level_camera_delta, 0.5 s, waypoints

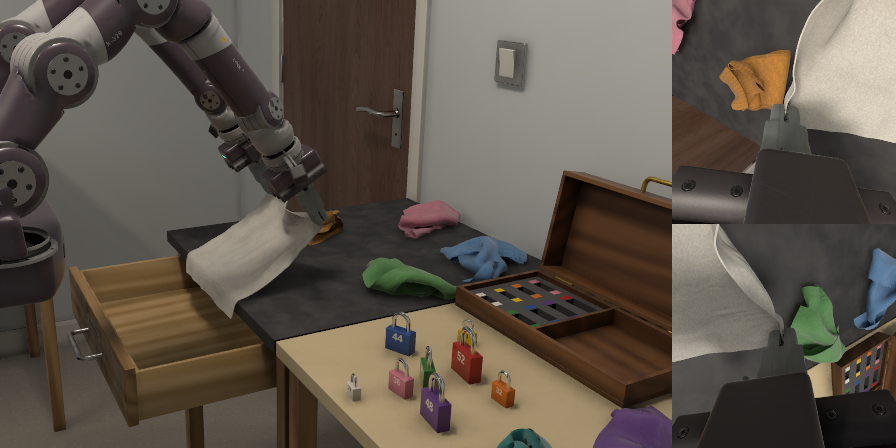R -23 415 1309, 44 86 24, 76 -50 40, 2. L -125 413 1498, 44 87 23, -77 50 -40, 2. Base. Camera 1363, 1 31 95, 100 -2 0

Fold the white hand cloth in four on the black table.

R516505508500500499499 L516506508500500499498 B500500500
